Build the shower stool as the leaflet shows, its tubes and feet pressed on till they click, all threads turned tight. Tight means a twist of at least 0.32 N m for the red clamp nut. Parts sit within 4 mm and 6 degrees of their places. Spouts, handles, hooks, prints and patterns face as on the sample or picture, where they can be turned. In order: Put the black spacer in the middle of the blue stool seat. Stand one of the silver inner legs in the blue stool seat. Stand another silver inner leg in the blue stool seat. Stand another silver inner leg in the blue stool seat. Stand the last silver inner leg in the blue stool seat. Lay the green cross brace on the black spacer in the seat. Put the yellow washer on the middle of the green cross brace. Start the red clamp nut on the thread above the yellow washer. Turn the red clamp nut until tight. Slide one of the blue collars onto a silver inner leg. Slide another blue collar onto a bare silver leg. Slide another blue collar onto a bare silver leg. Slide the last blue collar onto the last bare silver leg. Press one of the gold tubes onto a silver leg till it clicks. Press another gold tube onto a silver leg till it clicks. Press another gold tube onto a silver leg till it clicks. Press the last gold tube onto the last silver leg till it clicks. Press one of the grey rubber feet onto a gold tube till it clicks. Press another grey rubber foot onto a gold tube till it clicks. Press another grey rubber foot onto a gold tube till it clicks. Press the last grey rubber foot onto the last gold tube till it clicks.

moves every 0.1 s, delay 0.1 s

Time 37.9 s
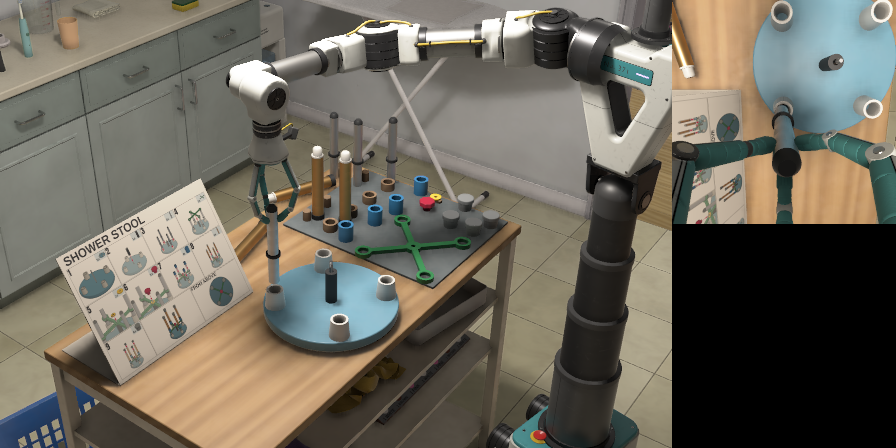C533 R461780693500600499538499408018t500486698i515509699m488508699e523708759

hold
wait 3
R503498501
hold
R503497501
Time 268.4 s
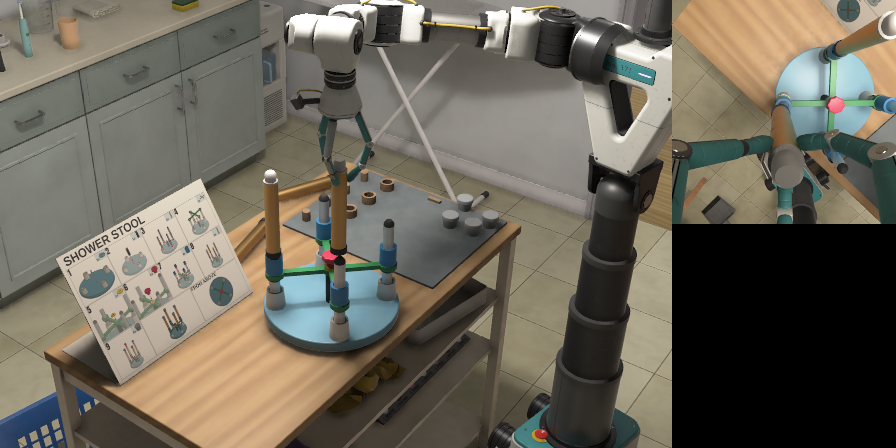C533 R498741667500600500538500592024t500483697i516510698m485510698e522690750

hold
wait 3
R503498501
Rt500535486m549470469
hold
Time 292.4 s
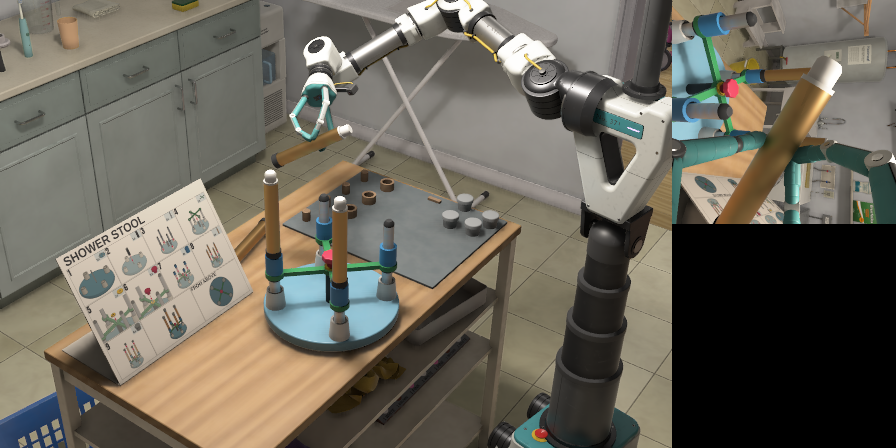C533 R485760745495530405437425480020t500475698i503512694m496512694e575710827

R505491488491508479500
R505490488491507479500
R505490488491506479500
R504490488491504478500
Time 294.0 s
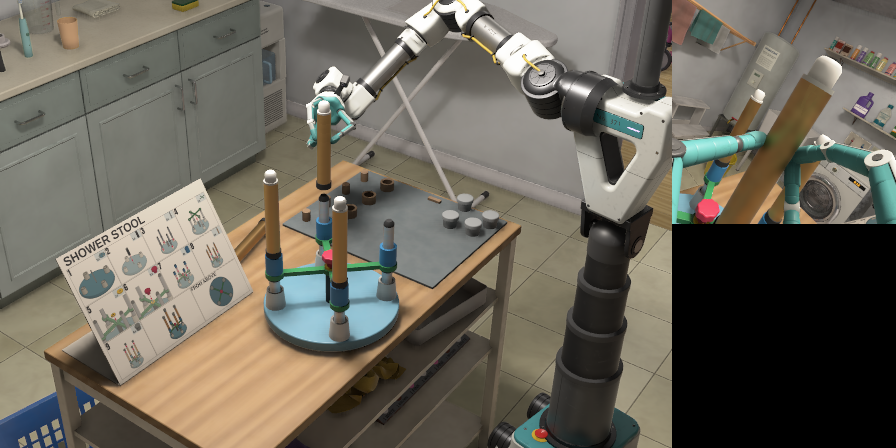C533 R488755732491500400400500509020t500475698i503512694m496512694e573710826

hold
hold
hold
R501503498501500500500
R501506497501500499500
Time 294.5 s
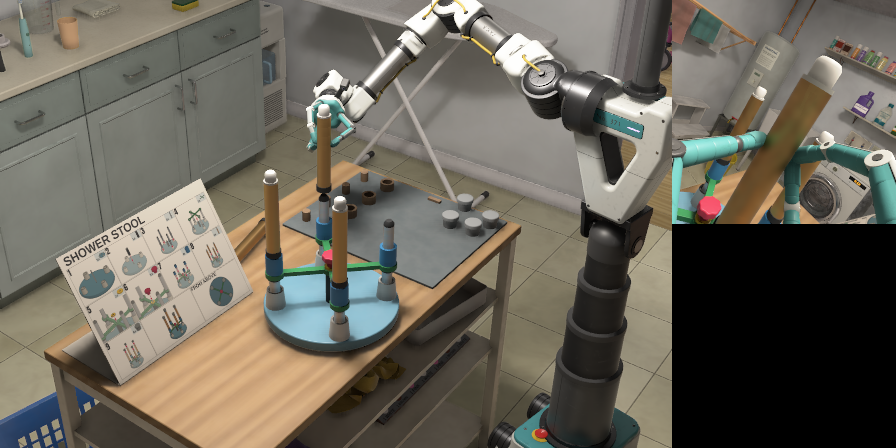C533 R488756732491500400400500509020t500475698i503512694m496512694e572710826

R501508497
R501508497501500499500
R501508498
R501507499
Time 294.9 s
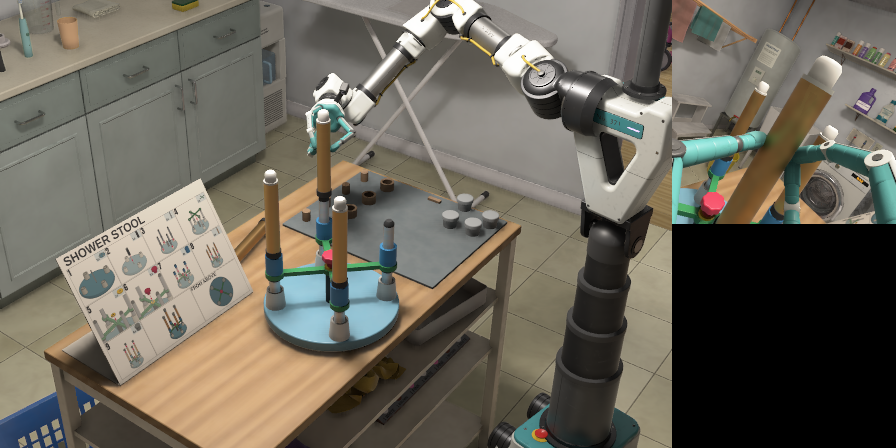C533 R488759732491501400400501509020t500475698i503512694m496512694e571710825

hold
hold
R502499499
R502499499
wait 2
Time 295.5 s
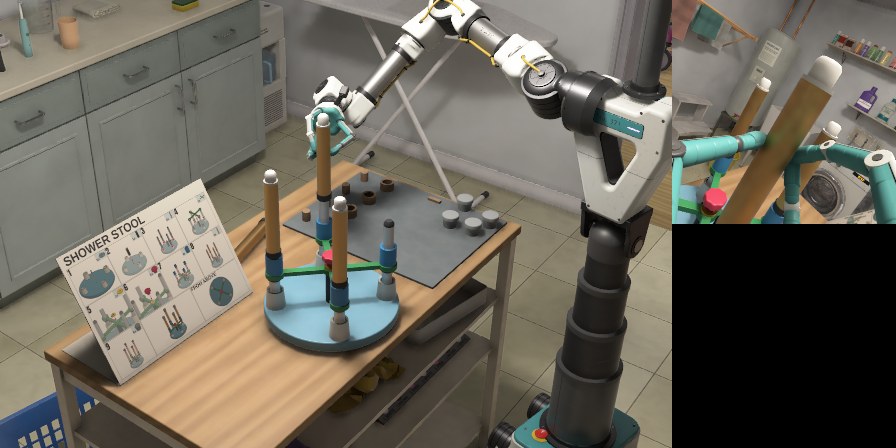C533 R488761732491502400400501509020t500475698i503512694m496512694e570711825

R501507500
R501517500
R501527500
R501531500
R502528499
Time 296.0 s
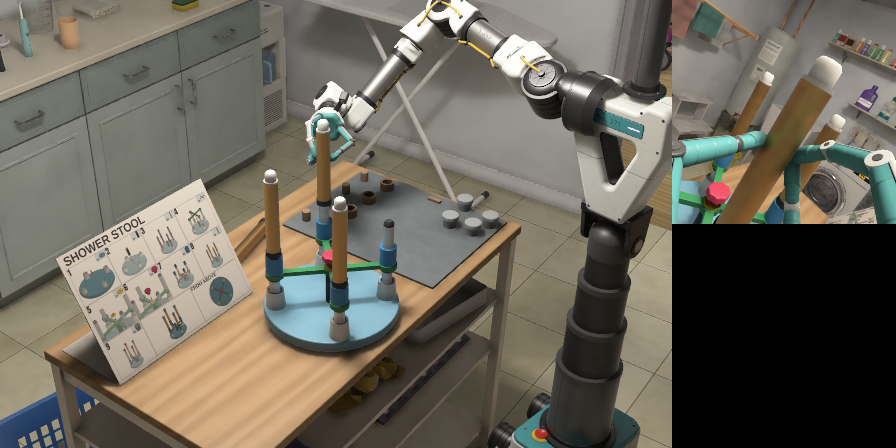C533 R488768732492501400400501508020t500475698i503512694m496512694e567714824

R502522499
R502516499
R502513500
R502512500
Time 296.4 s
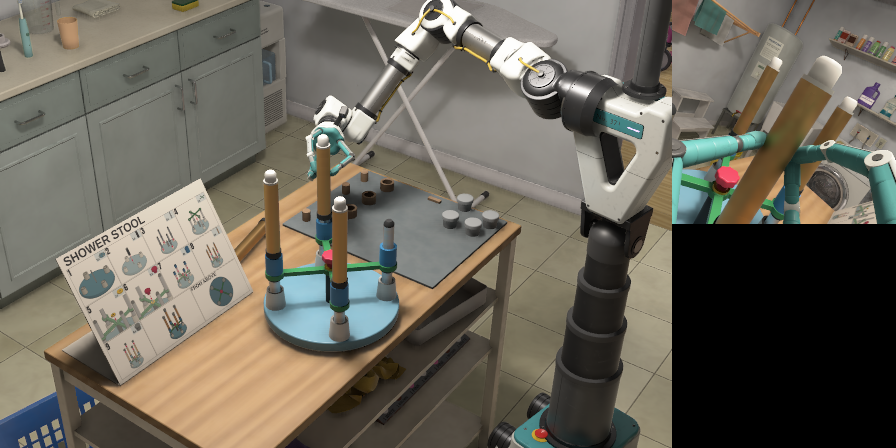C533 R488775732491501400400501509020t500475698i503512694m496512694e564716822

R501511500
R501512500501500500500
R500512500
hold
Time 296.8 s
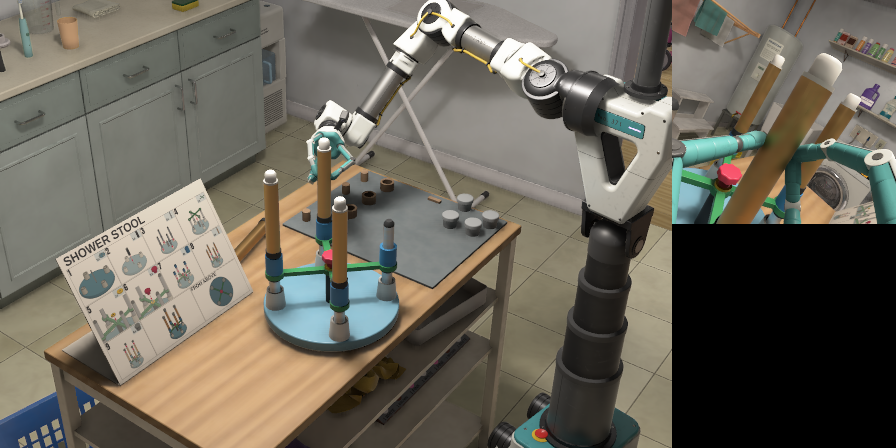C533 R488776731492500400400500508020t500475698i505511695m498511694e563717821

hold
hold
R500505500
R500501500
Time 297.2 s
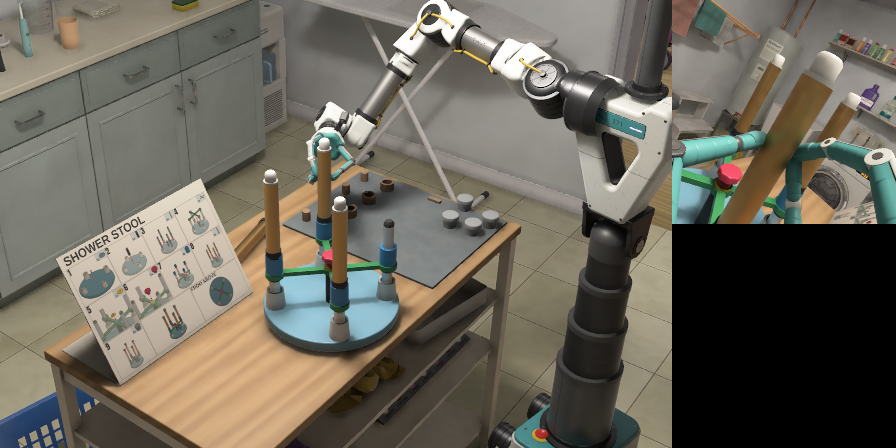C533 R488777732492500400400501508020t500475698i506511695m499511694e563718821

R500498500
R501495500e503500502
Re503501502
hold
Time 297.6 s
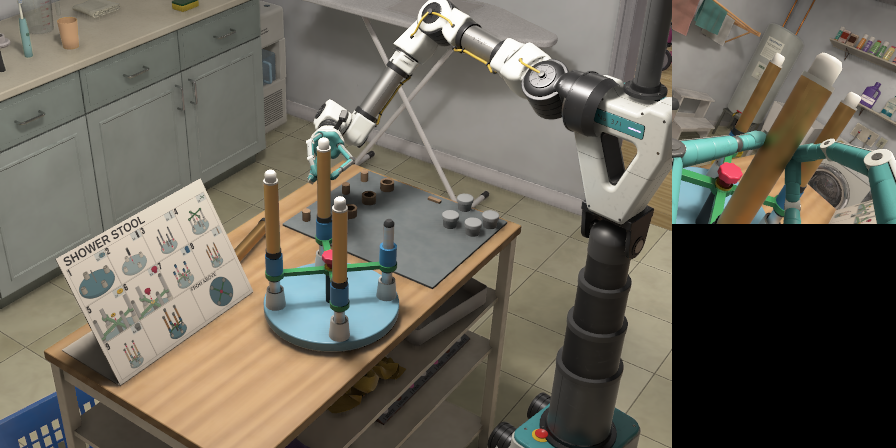C533 R488776732492502400400501508020t500475698i504511695m498511695e564717822

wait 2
Rt500544482i465474477m533474477
R501498499t500531489i478481487m520482488
R501499500t500505498i507498500m492499500
R502500501t500486501i527510504m472511504
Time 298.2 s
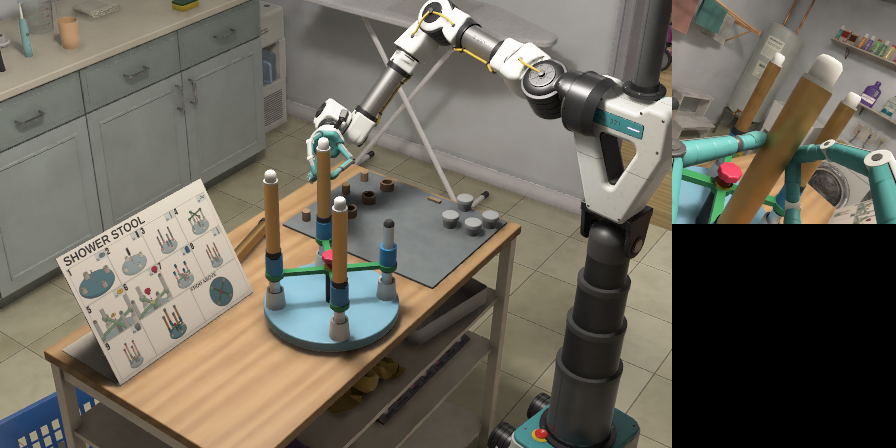C533 R488776732492502400400500508021t500475698i504512695m496512695e564717822

R503500510t500483501i532512504m468512504
R504498521t500484501i530509503m471508503
R504493530501499502500t500495501i510502501m490501501
R504489532501498505500t500501500i500498500m499498500
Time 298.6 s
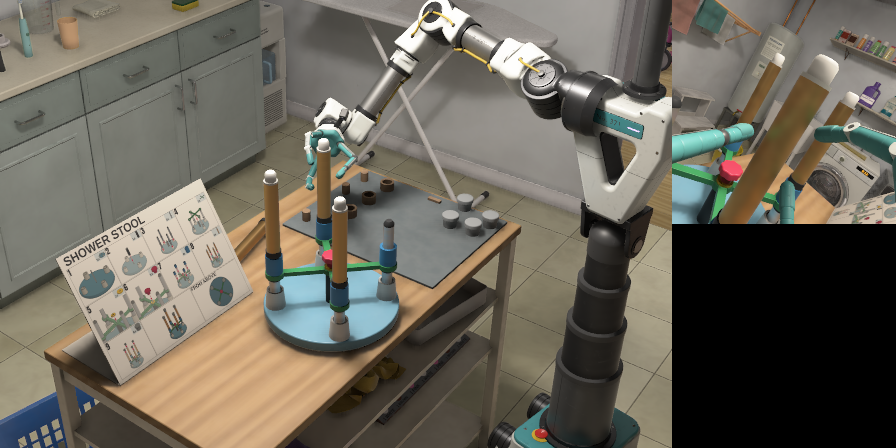C533 R488776737492502400400500508076t500457699i539522699m461522699e566716823

R502491525502496511500t500502500m503499500
R500496516503494517500
R498500509504492521500
R497502506504492522500
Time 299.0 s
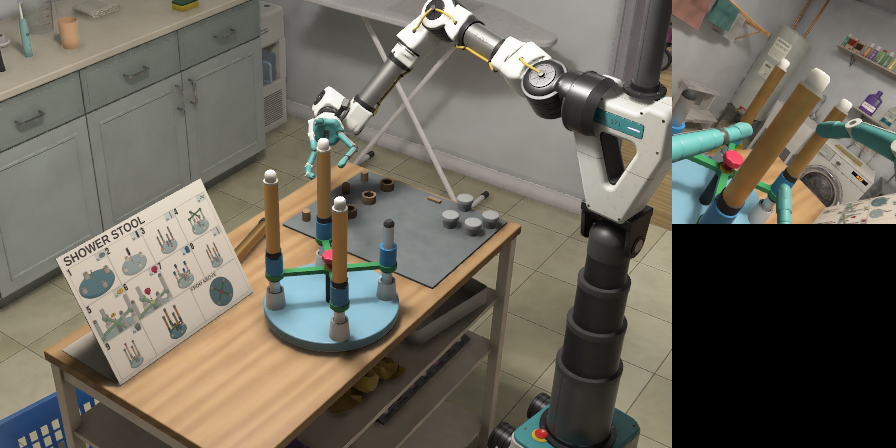C533 R488774745497504400401483502071t500459699i536521699m464521699e565716823

R498502505505492523500
R499502505505492523500
R499501506505492523500
R499502506504492522500
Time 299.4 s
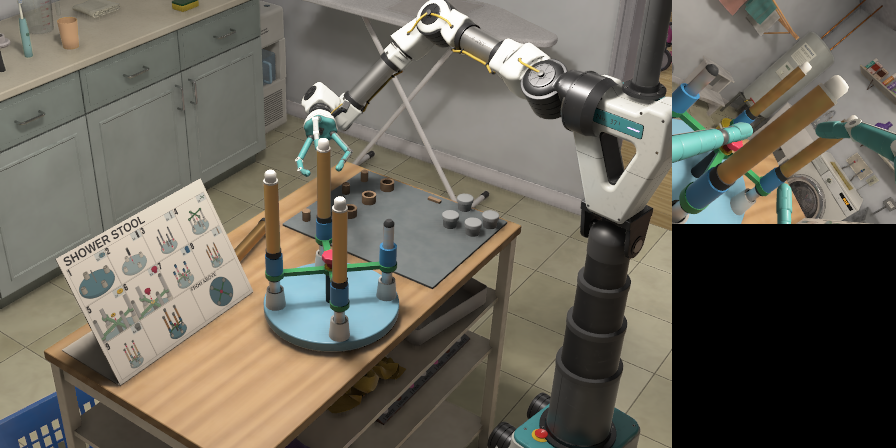C533 R488776746504509400409460492071t500459699i536521699m464521699e563718821

R498502506504492522500
R498502505504491522500
R498501505504491522500
R499501505503490522500
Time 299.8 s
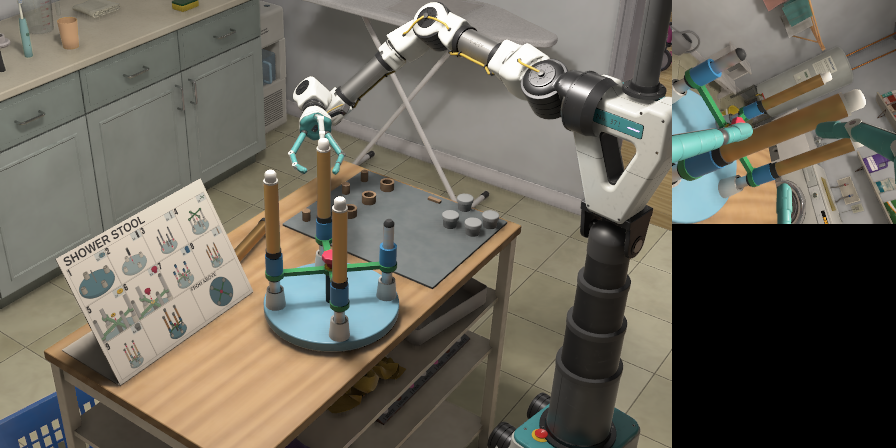C533 R487777749512516402426436480071t500459699i536521699m464521699e560720820

R499502506503490522500
R499502506502490522500
R498502506502490522500
R498502505502490522500
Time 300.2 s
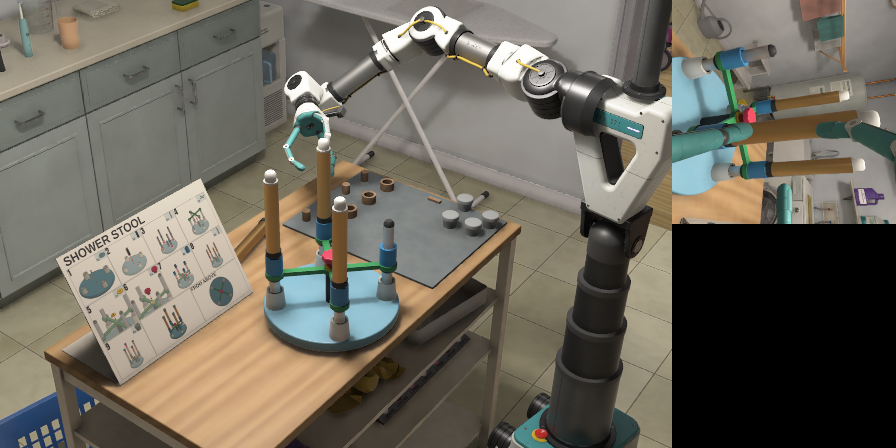C533 R487779751518523404448420471071t500459699i536521699m464521699e558723818

R498502506502489522500
R499502505502489522500
R499502505501489522500
R499502505501490522500
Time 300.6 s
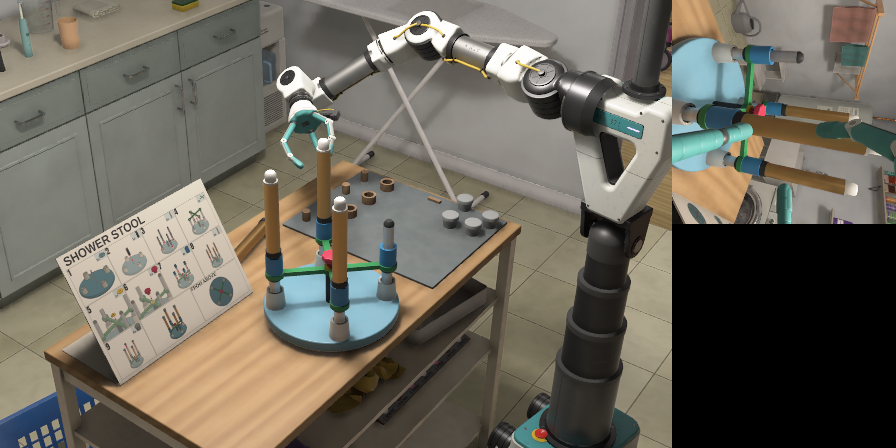C533 R486781754523530408474410464071t500459699i536521699m464521699e555725816

R499502506501489522500
R499502505501489521500
R499502505501488521500
R498502505501488521500
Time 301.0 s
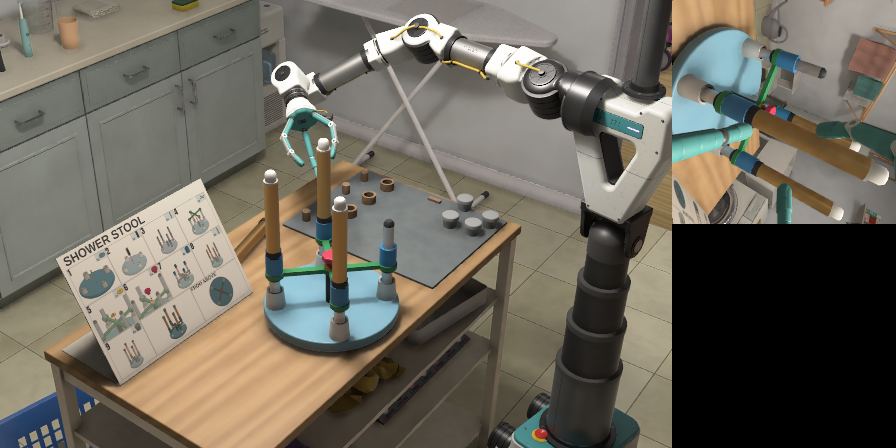C533 R485782756527537411503407462071t500459699i536521699m464521699e553726815

R499503505501487521500
R498503505501487520500
R498503504500487520500
R498502504500487520500
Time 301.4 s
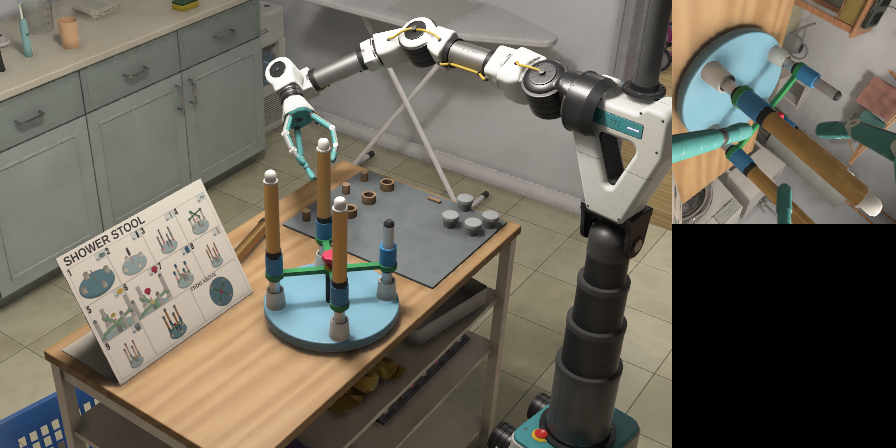C533 R484784758530545416531412464071t500459699i536521699m464521699e551728813

R499502504500487521500
R499503504501486521500
R499503504501486520500
R498503504500486520500
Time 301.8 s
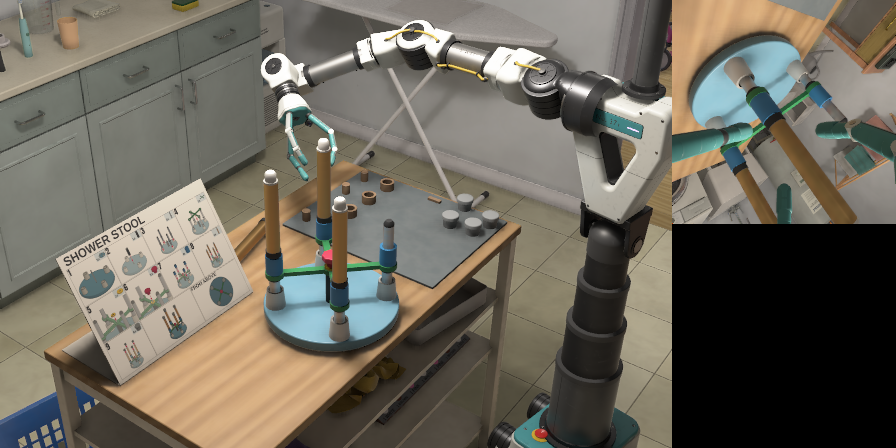C533 R483786760531551420554421470071t500459699i536521699m464521699e550729811

R498503504500486519500
R498503504500485519500
R497504503500484519500
R497504503500484519500
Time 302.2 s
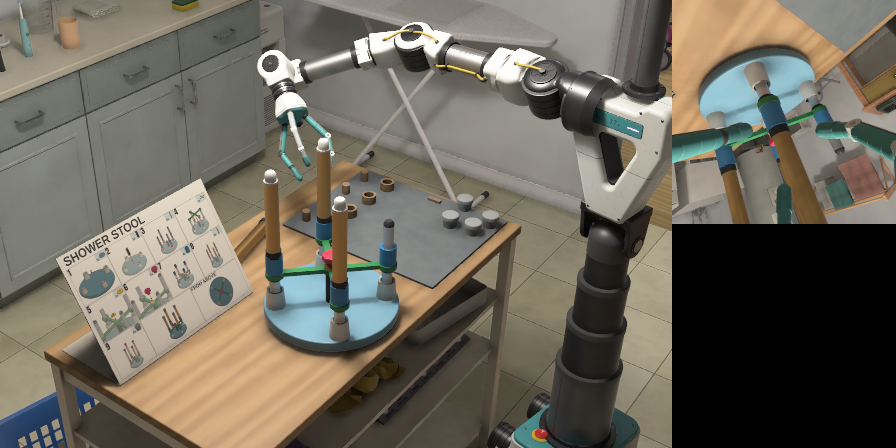C533 R481788762532558425574436482071t500459699i536521699m464521699e548729810

R497504502500484518500
R498503503500485517500
R499502501500489512500
hold
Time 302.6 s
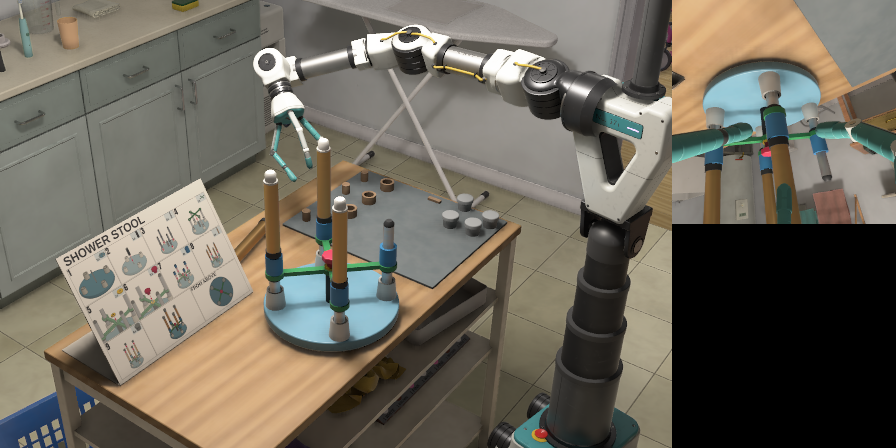C533 R479791763532565432589454498071t500459699i536521699m464521699e547730808

hold
hold
hold
hold
hold
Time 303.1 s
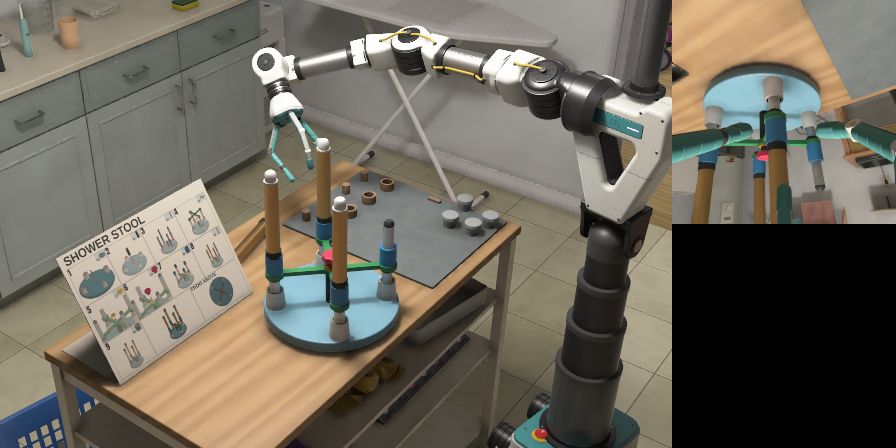C533 R479791763532566432590456500071t500459699i536521699m464521699e546730808

R504498500
hold
hold
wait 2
R501501500500495507500
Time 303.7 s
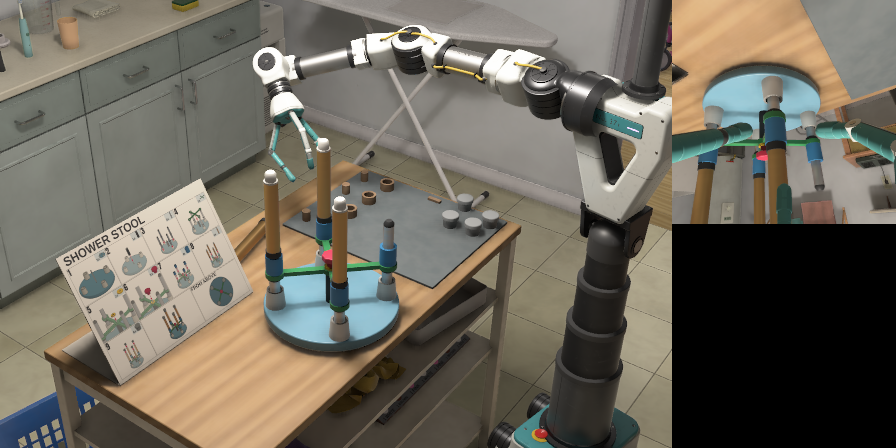C533 R479791763532566432590456500071t500459699i536521699m464521699e547730808

R499503501500490513500
R497504501500486517500
R496504502500484518500
R496504501500483517500
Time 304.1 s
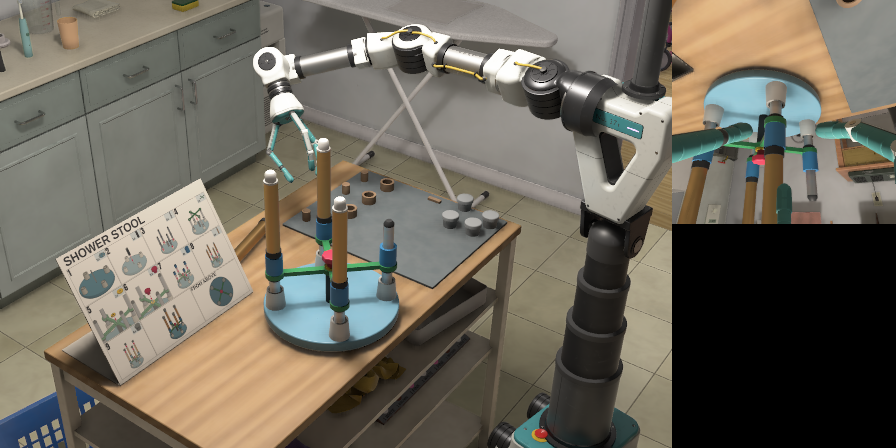C533 R478793764530570436594469510071t500459699i536521699m464521699e547729808

R496504501501482517500
R496505501501482516500
R495505501501481516500
R495505501501481516500
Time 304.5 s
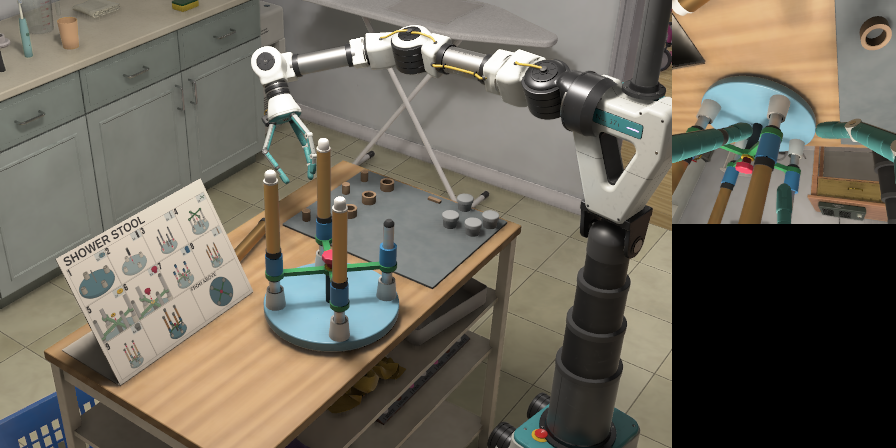C533 R475795765529577443594489533071t500459699i536521699m464521699e545730807

R495505500501482516500
R495505500501482516500
R495505500501482516500
R495505499501481516500
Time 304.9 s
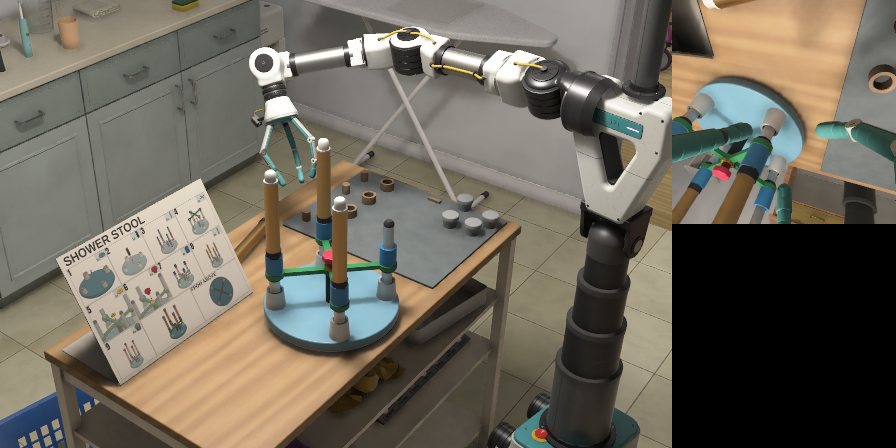C533 R473798766526582449586504551071t500459699i536521699m464521699e545730806

R494506499502481516500
R494506499502481515500
R494506499502481514500
R493506499502480513500
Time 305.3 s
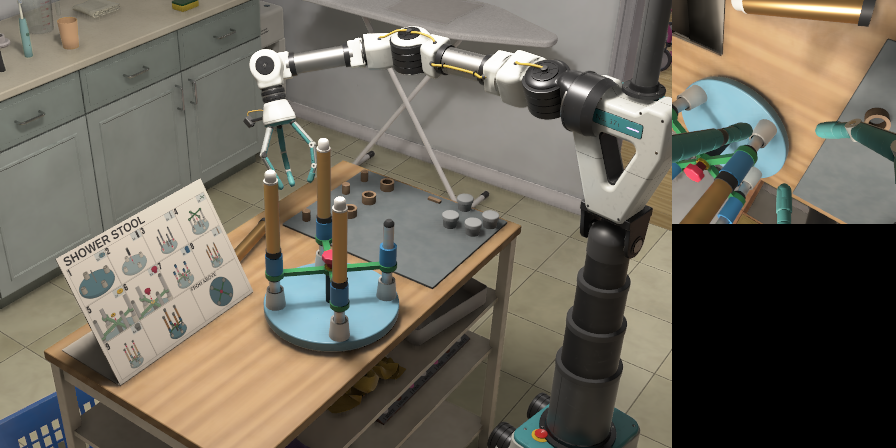C533 R469801766521588457568519571071t500459699i536521699m464521699e545730806

R493506498503480513500
R492506498503480513500
R493506498503480513500
R493507498503479513500
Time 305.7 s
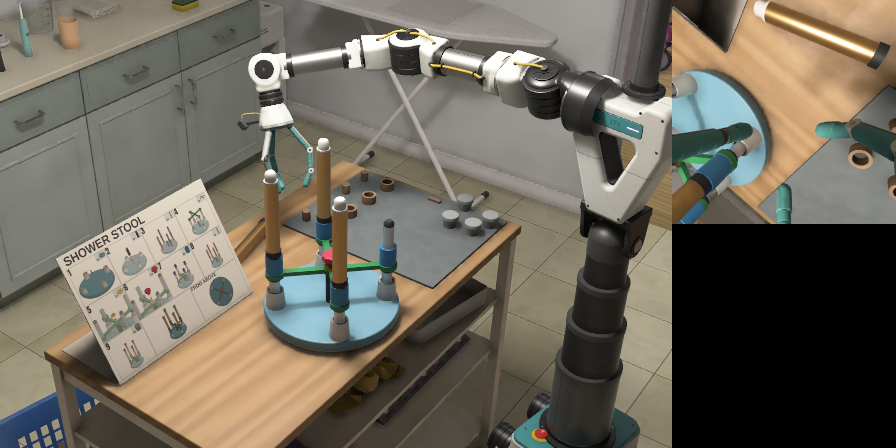C533 R466804766518591463549524584071t500459699i536521699m464521699e544730805

R492507497504479513500
R492507497504479513500
R492507497504480513500
R492507497504479512500
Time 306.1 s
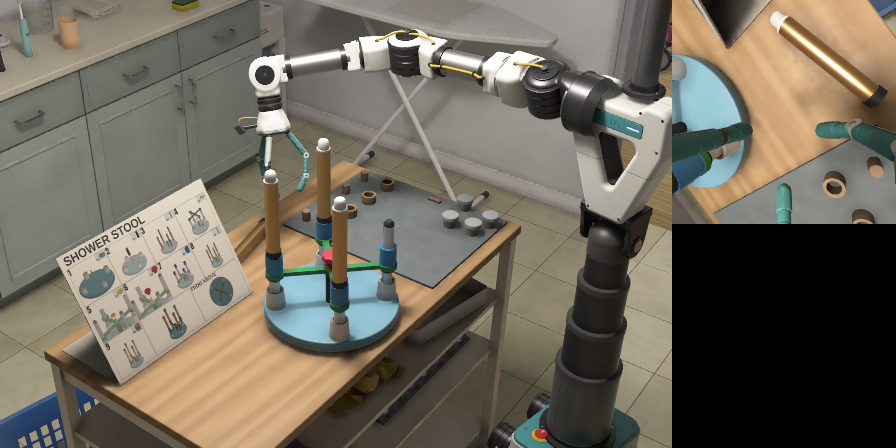C533 R462807766511595472519526595071t500459699i536521699m464521699e543730804

R491507497504479511500
R490507496505478510500
R490507496506479509500e490502489
R491507496506479509500e491501490
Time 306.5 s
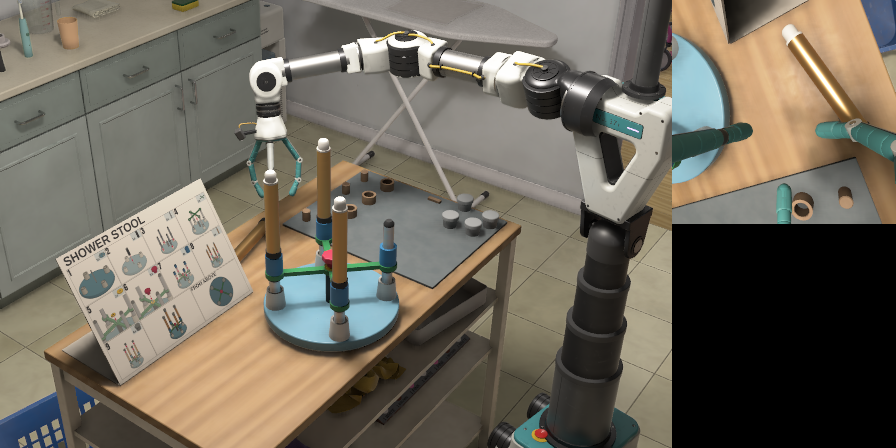C533 R458811765506598479491521597071t500459699i536521699m464521699e542731802

R490507496506479509500
R490508496506478509500
R490508496506478509500
R490508495506478510500
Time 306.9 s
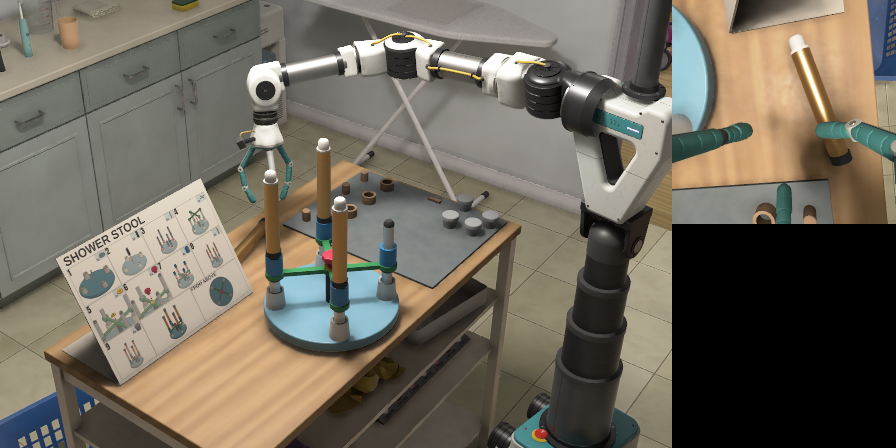C533 R454813764500599486468514594071t500459699i536521699m464521699e540731800

R490508496507478510500
R489508496507478508500
R488508495508479507500
R488508494509479506500
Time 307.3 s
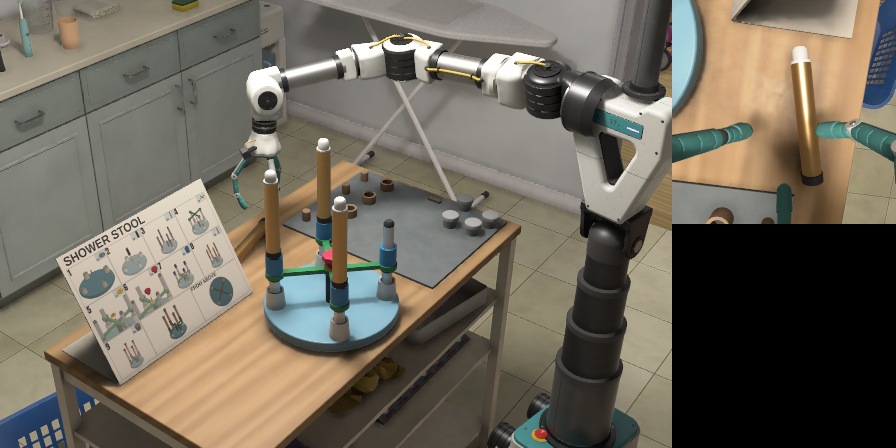C533 R449817764493599492444502583071t500459699i536521699m464521699e539732798

R488508494510478506500
R489508495510478506500
R489508495510478505500
R489508495509479505500
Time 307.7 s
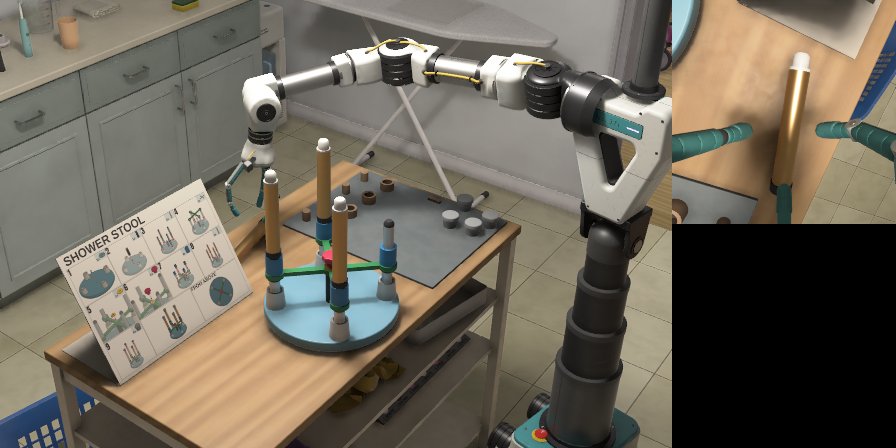C533 R444820762487599501425489565071t500459699i536521699m464521699e536733794

R489508496509479505500
R490511496508481505500
R492514497507483505500
R496518498505489503500
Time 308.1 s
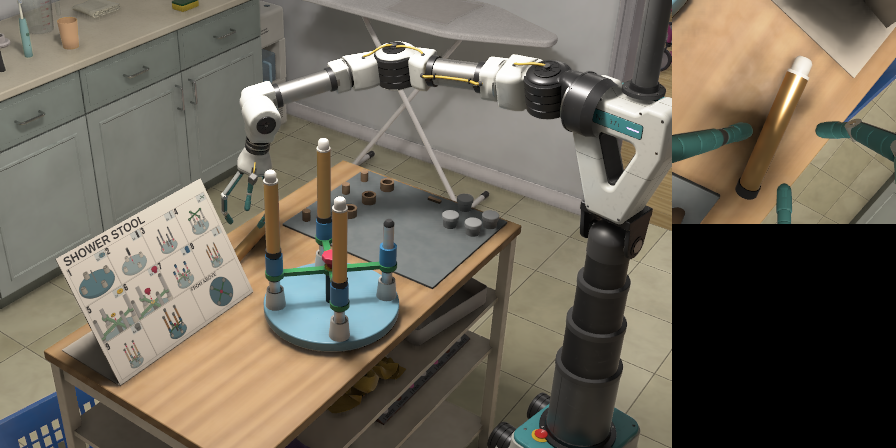C533 R439825761480598508412478542071t500459699i536521699m464521699e535734792

R499519499
R500514499
hold
hold
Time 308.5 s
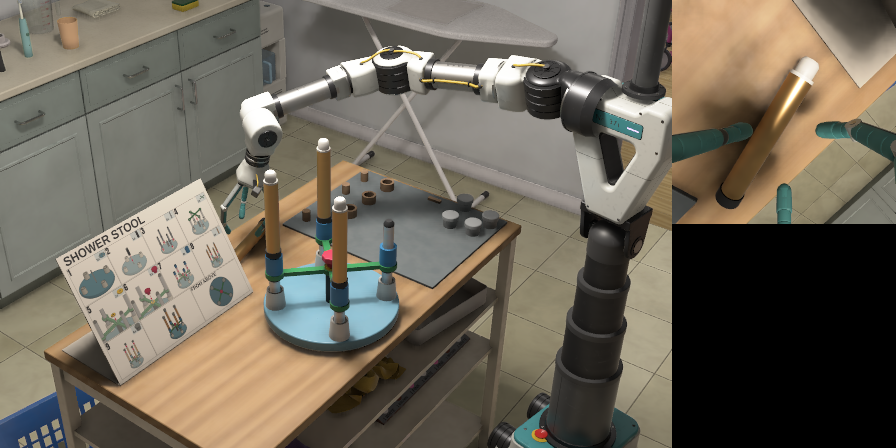C533 R438830761478597509410476537071t500459699i536521699m464521699e534736790

hold
hold
R502506500500501501500
R502513500499501501500
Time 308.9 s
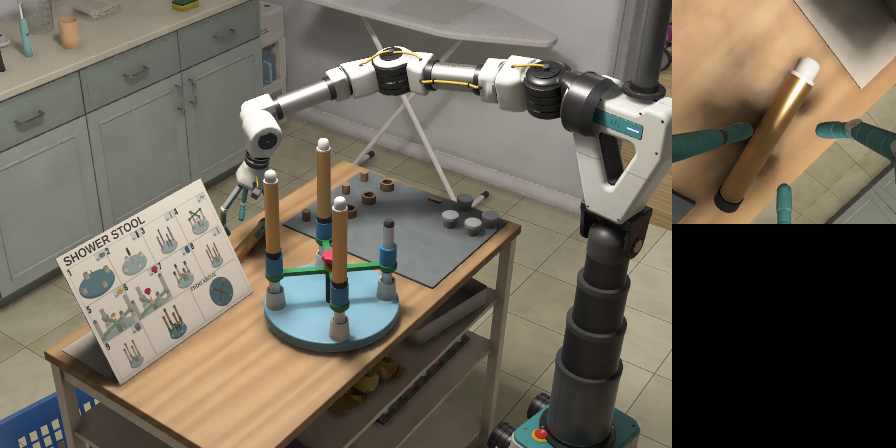C533 R438832761478597509410476537071t500459699i536521699m464521699e534736790

R502521500499501501500
R501523500
R502523500
R502518500
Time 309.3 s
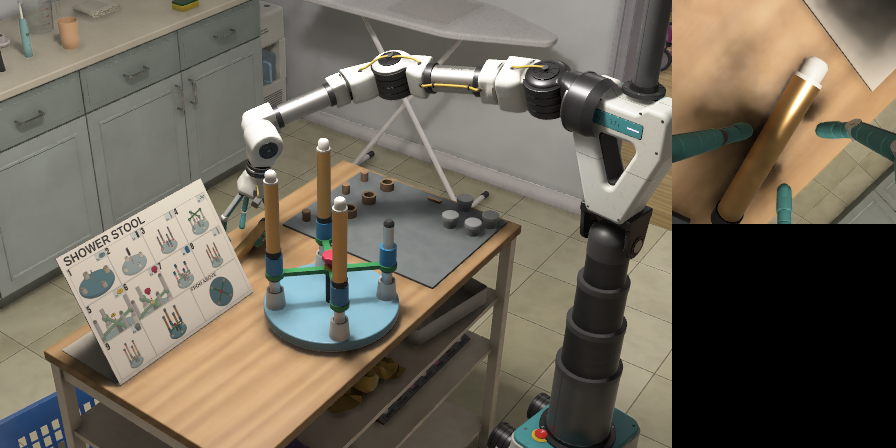C533 R437839761477597508411476538071t500459699i536521699m464521699e533739788

R502511500
hold
hold
hold
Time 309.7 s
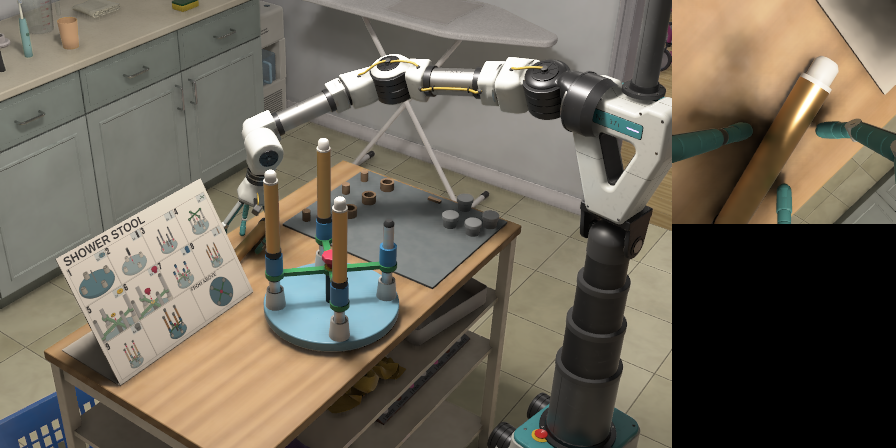C533 R437842761477597508411476538071t500459699i536521699m464521699e533740787

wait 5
R501497500t500505500i495497500m504497500
Rt500511500i490495500m509494500
Rt500512500i490494500m510494500
Rt500512500i490494500m510494500
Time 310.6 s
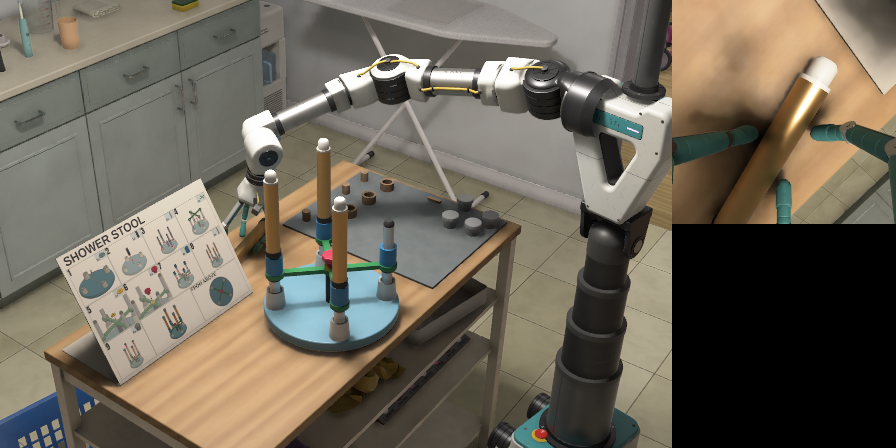C533 R437842761477597508411476538047t500471699i526515699m473515699e533740787

Rt500512500i490494500m510494500
Rt500501500i499500500m501500500
Rt500514495i482489493m518489493
Rt500530487i463478482m537478482
